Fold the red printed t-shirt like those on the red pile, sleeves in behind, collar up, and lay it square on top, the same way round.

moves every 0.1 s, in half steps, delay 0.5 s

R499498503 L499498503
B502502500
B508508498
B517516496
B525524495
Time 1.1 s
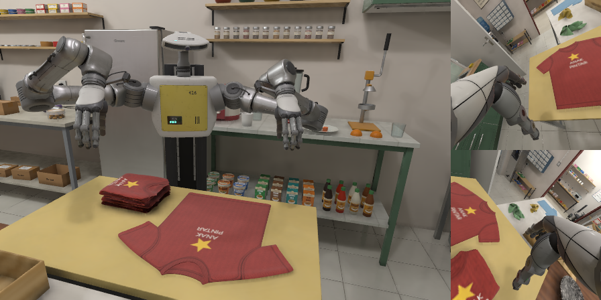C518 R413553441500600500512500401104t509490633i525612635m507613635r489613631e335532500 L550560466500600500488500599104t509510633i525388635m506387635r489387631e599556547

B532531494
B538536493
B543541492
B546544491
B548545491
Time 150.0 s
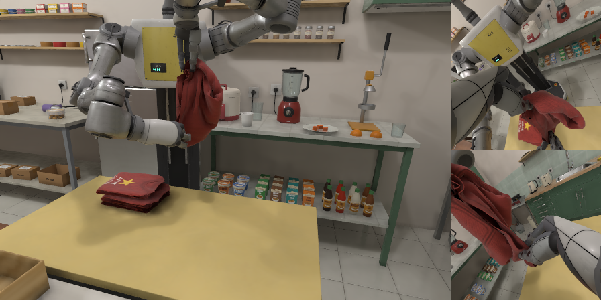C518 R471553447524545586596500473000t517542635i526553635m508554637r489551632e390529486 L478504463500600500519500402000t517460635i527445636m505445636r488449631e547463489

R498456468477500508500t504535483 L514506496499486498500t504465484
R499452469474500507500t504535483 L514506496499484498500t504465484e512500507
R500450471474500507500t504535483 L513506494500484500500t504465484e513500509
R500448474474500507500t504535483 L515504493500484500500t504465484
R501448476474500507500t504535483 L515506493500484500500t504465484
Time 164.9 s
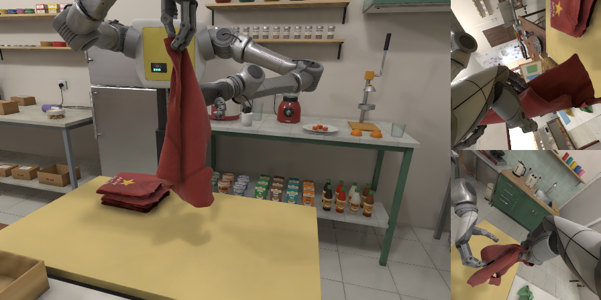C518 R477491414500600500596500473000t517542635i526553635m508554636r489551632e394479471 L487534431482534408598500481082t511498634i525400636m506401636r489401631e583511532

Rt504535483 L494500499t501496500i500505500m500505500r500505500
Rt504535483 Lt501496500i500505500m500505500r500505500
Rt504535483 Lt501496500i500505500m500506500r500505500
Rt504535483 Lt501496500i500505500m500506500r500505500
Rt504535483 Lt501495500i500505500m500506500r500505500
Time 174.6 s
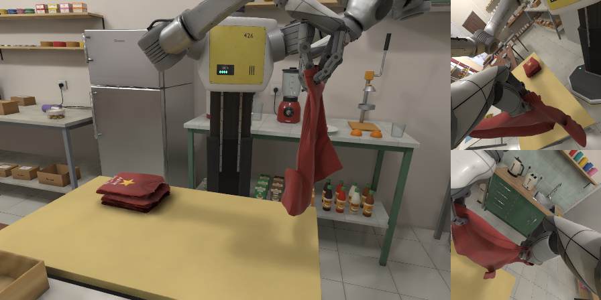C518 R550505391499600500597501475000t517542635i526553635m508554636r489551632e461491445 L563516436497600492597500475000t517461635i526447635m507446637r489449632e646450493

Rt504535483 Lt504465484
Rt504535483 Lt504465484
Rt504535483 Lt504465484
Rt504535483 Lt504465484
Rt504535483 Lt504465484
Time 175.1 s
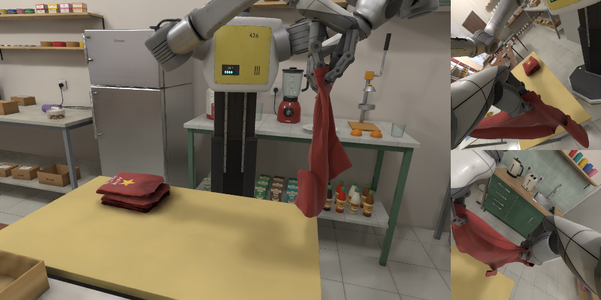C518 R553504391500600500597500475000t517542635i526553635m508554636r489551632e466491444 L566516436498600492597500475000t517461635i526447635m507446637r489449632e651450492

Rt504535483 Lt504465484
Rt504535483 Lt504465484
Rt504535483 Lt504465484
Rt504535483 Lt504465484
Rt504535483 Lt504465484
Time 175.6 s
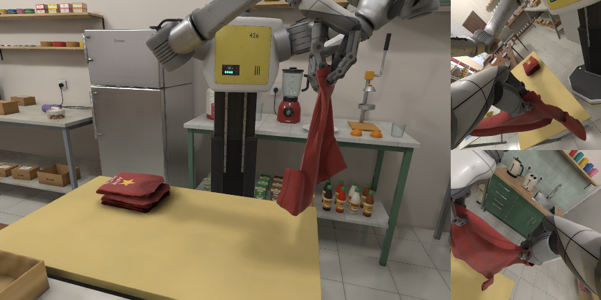C518 R554505391500600500597500475000t517542635i526553635m508554636r489551632e466491444 L567516435498600492597500475000t517461635i526447635m507446637r489449632e651450492

Rt504535483 Lt504465484
Rt504535483 Lt504465484
Rt504535483 Lt504465484
Rt504535483 Lt504465484
Rt504535483 Lt504465484
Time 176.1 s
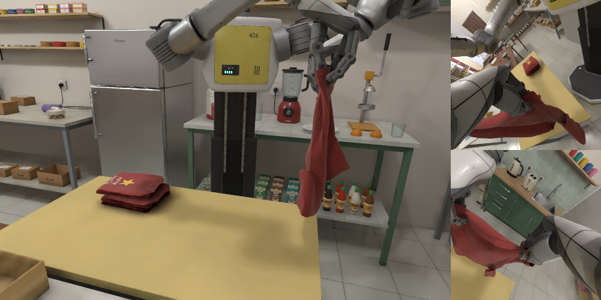C518 R554505391500600500597500475000t517542635i526553635m508554636r489551632e466491444 L567516435498600492597500475000t517461635i526447635m507446637r489449632e651450492

Rt504535483 Lt504465484
Rt504535483 Lt504465484
Rt504535483 Lt504465484
Rt504535483 Lt504465484
Rt504535483 Lt504465484
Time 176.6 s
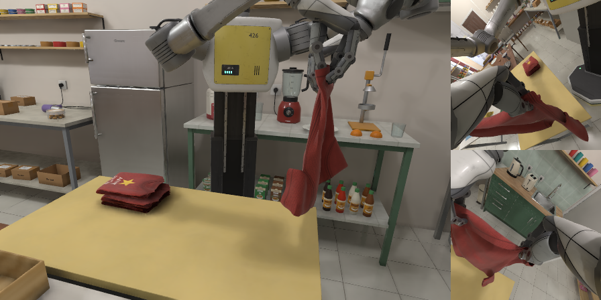C518 R554505391500600500597500475000t517542635i526553635m508554636r489551632e466491444 L567516435498600492597500475000t517461635i526447635m507446637r489449632e651450492

Rt504535483 Lt504465484
Rt504535483 Lt504465484
Rt504535483 Lt504465484
Rt504535483 Lt504465484
Rt504535483 Lt504465484
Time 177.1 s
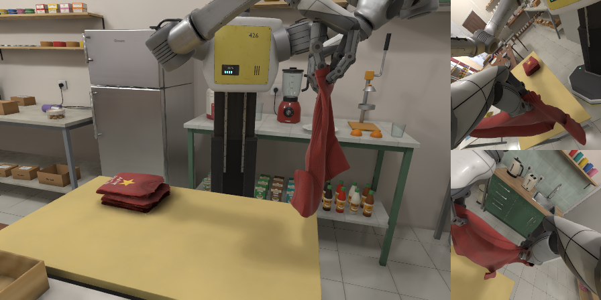C518 R554505391500600500597500475000t517542635i526553635m508554636r489551632e466491444 L567516435498600492597500475000t517461635i526447635m507446637r489449632e651450492

Rt504535483 Lt504465484
Rt504535483 Lt504465484
Rt504535483 Lt504465484
Rt504535483 Lt504465484
Rt504535483 Lt504465484
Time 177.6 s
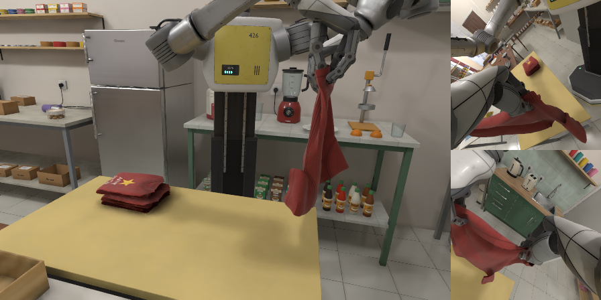C518 R554505391500600500597500475000t517542635i526553635m508554636r489551632e466491444 L567516435498600492597500475000t517461635i526447635m507446637r489449632e651450492

Rt504535483 Lt504465484
Rt504535483 Lt504465484
Rt504535483 Lt504465484
Rt504535483 Lt504465484
Rt504535483 Lt504465484
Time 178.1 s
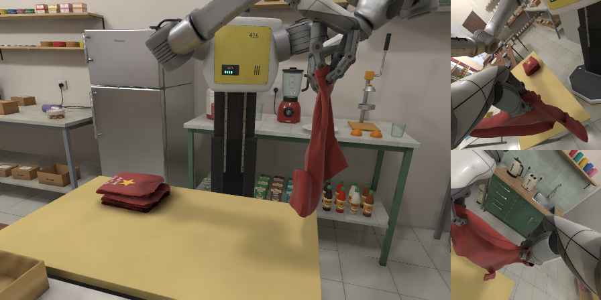C518 R554505391500600500597500475000t517542635i526553635m508554636r489551632e466491444 L567516435498600492597500475000t517461635i526447635m507446637r489449632e651450492

Rt504535483 Lt504465484
Rt504535483 Lt504465484
Rt504535483 Lt504465484
Rt504535483 Lt504465484
Rt504535483 Lt504465484
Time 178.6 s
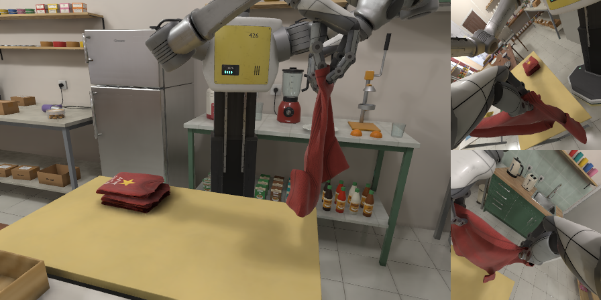C518 R554505391500600500597500475000t517542635i526553635m508554636r489551632e466491444 L567516435498600492597500475000t517461635i526447635m507446637r489449632e651450492

Rt504535483 Lt504465484
Rt504535483 Lt504465484
Rt504535483 Lt504465484
Rt504535483 Lt504465484
Rt504535483 Lt504465484
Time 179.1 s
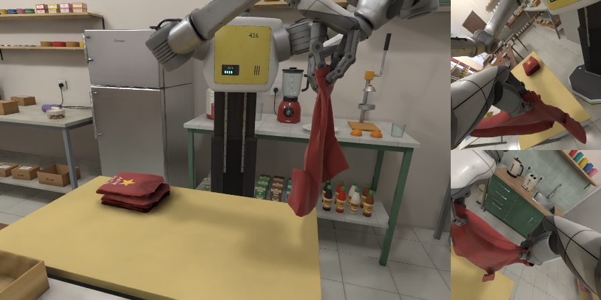C518 R554505391500600500597500475000t517542635i526553635m508554636r489551632e466491444 L567516435498600492597500475000t517461635i526447635m507446637r489449632e651450492

R498506497t504535483 L499506498502500499500t504465484
R499516487t504535483 L498516494t504465484
R498526482500502500500t504535483 L499524491504502500500t504465484
R497528481t504535483 L500528488506502498500t504465484
R495530482t504535483 L500530488t504465484
R496530483499502498500t504535483 L499532491503502498500t504465484
R495534489t504535483 L498532497505502497500t504465484
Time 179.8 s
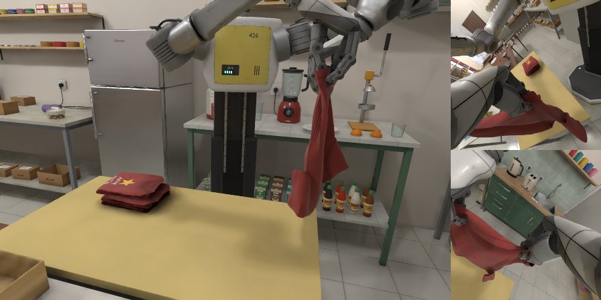C518 R554506390500600500597500475000t517542635i526553635m508554636r489551632e467491444 L567517435498600492597500475000t517461635i526447635m507446637r489449632e651451492

R492536491t504535483 L498534497506502498500t504465484
R488540496499502498500t504535483 L494536499504500500500t504465484e486518478
R482542502498502497500t504535483 L489538502502500499500t504465484
R473542506t504535483 L481538503t504465484
R462542508498500497500t504535483 L471540507t504465484
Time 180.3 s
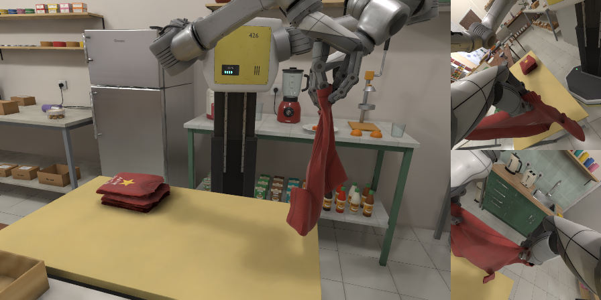C518 R554514384500600500596500473000t517542635i526553635m508554636r489551632e469493444 L567526432499600497596500473000t517461635i526447635m507446637r489449632e648455487

R453546509498500494500t504535483 L462542508t504465484
R447548510498500494500t504535483 L455542508t504465484
R441550512498500494500t504535483 L449544509t504465484e468518466
R439550513498500494500t504535483 L445546511t504465484e465522463
R438554514500500493500t504535483 L445548511t504465484e466528465
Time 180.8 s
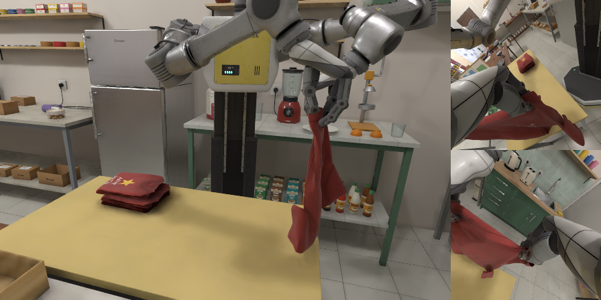C518 R550526383502600499596498473000t517542635i526553635m508554636r489551632e464502446 L565536431500600500596500473000t517461635i526447635m507446637r489449632e646460482

R439556516500500493500t504535483 L448550512t504465484e464528466
R439558516498500494500t504535483 L448552515t504465484e461532466
R435562518497500492500t504535483 L445554514t504465484
R432564520498500489500t504535483 L441554516t504465484
R429566522498500489500t504535483 L438556518t504465484
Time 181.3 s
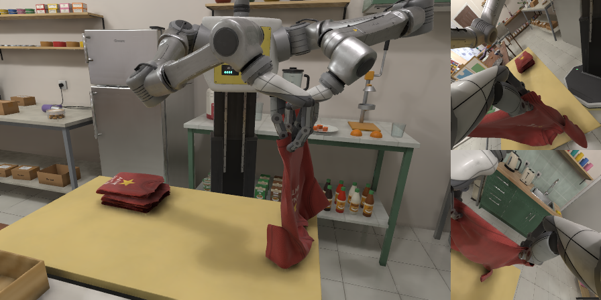C518 R535540386508600497596492473000t517542635i526553635m508554636r489551632e450516451 L552549433500600500596500473000t517461635i526447635m507446637r489449632e639465475

R429566522499500491500t504535483 L438556518t504465484
R430564524499498491500t504535483 L439556520t504465484
R433564522497498492500t504535483 L441554519t504465484e443530470
R433564522496500491500t504535483 L443554518t504465484
R435562521498500489500t504535483 L443550515499500503500t504465484
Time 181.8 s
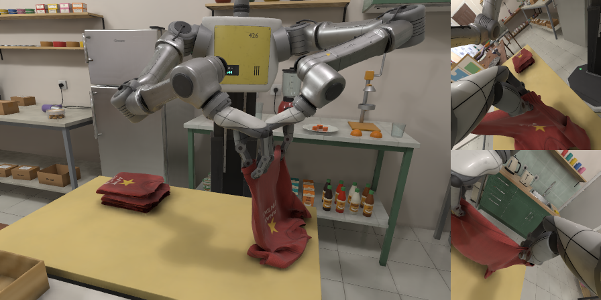C518 R518557390516599495595484473000t517542635i526553635m508554636r489551632e434530462 L538564436500600500596500473000t517461635i526447635m507446637r489449632e630473467

R436558519498500489500t504535483 L446548516500500504500t504465484
R439560520498500489500t504535483 L449550516500500504500t504465484
R439558520498500489500t504535483 L449550516500500507500t504465484e457548492
R442556521498500489500t504535483 L450544515t504465484
R444554520497500492500t504535483 L452542514499500506500t504465484
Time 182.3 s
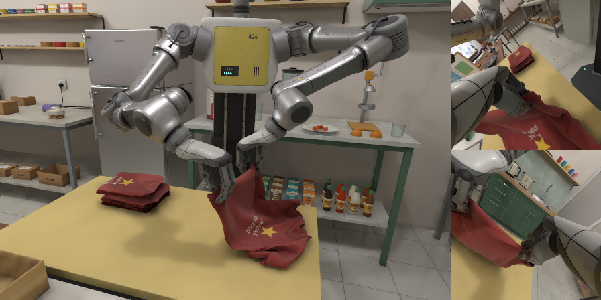C518 R500575395524597492593475474000t517542635i526553635m508553636r489551632e420541476 L521580441500600501596500473000t517461635i526447635m507446637r489449632e615482459

R447550517497500492500t504535483 L455540512499500506500t504465484
R450544515499500491500t504535483 L460536512500498504500t504465484
R457538514499500491500t504535483 L464532511502498506500t504465484
R459532514497500492500t504535483 L469530511500500507500t504465484
R465526513497500495500t504535483 L472524508500500507500t504465484
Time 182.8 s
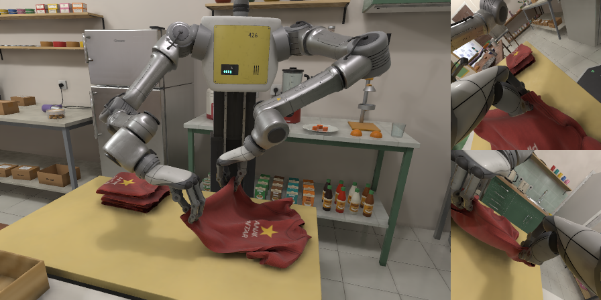C518 R484591400534594490590465474000t517542635i526553635m508553636r489551632e412546489 L507593444496600502596504472000t517461635i526447635m507446637r489449632e603493455

R468526513498500494500t504535483 L475520509502500506500t504465484
R472522511498500494500t504535483 L478520510502500506500t504465484
R472518508500500496500t504535483 L480518506499500506500t504465484e483526506
R475516509500500496500t504535483 L481514507499500506500t504465484
R478512510500500496500t504535483 L484512505500500504500t504465484
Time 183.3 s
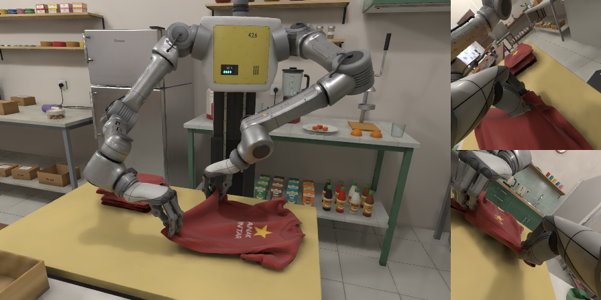C518 R471602403541590488587457475000t517542635i526553635m508553636r489551632e410550496 L496602447491600503596509473000t517461635i526447635m507446637r489449632e595505456

R482510509498500497500t504535483 L487510506500500504500t504465484
R485508507498500497500t504535483 L490508506500500504500t504465484
R492504505t504535483 L493504504t504465484
Rt504535483 Lt504465484
Rt504535483 Lt504465484
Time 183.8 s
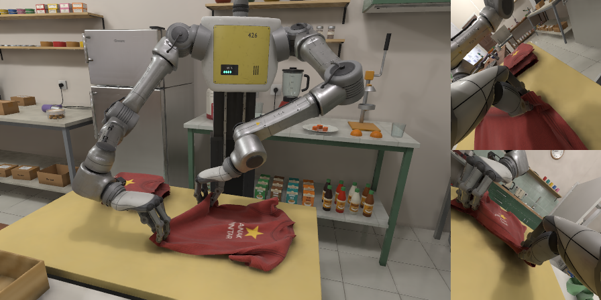C518 R463608406546588487584452475000t517542635i526553635m508553636r489551632e409552498 L490608448486599504595514473000t517461635i526447635m507446637r489449632e590512458

Rt504535483 Lt504465484
Rt504535483 Lt504465484
Rt504535483 L502498503t504465484
Rt504535483 L504498502t504465484
R504496500t504535483 L507498503t504465484
Rt504535483 Lt504465484
Rt504535483 Lt504465484
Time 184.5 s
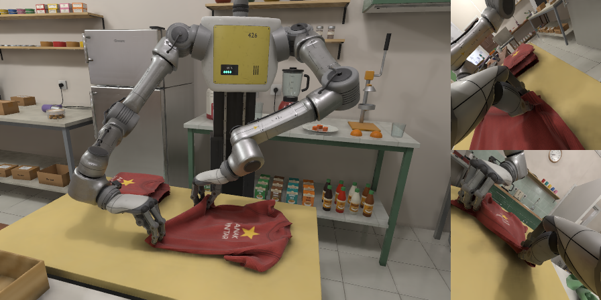C518 R460609407548587486583450476000t517542635i526553635m508553636r489551632e409552499 L487609449484599505595517473000t517461635i526447635m507446637r489449632e589517459

Rt504535483 L502498503t504465484
Rt504535483 Lt504465484
Rt504535483 Lt504465484
Rt504535483 Lt504465484
Rt504535483 Lt504465484i494519491
Rt502524489i496490495m498496496r500507501 Lt502476490i497509496m499504496r500493501
Rt499499498i500511502m499515501r500517501 L500498504t499501497i500485502m500481501r500478502
Rt496479500i500525501m499524500r500527500 L499498506t496521499i501473501m500470499r500469501
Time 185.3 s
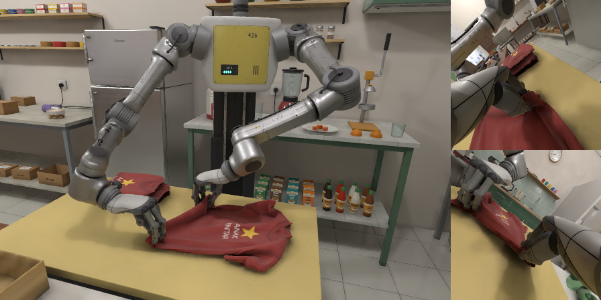C518 R461609406548587486583450476000t517542635i526553635m508553636r489551632e410552499 L488609449484599505595517473000t517461635i526447635m507446637r489449632e589517460

Rt496475500i501526499m499522500r500520500 L496498505t495528500i501470499m500475499
Ri499519498m499513498r500509499 L496496505i499479499m500487498r500489498
Rt499492499i499508499m500508499r500507499 L497496507t498510500i498490499m500493499r500493498
Rt499495500m500504500 L495498508t500502500
Rt499495500 L494498506
R498494504 L493492507t500499500
R492488505 L491488508499500498500i500501500
